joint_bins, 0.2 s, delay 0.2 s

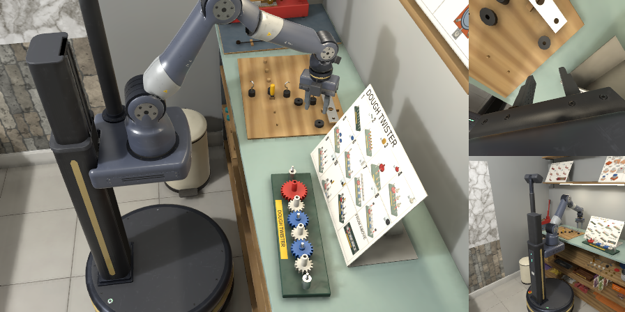R joints -3 44 72 0 64 -57, 580 27 122, 0 -1 -100, 86 -50 0, 46. Torso joints 503. Base. Camera 192 -1176 1162, 7 70 -71, 99 -12 -2

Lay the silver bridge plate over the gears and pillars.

113 143 102 127 140 125 107 128 128 128 128
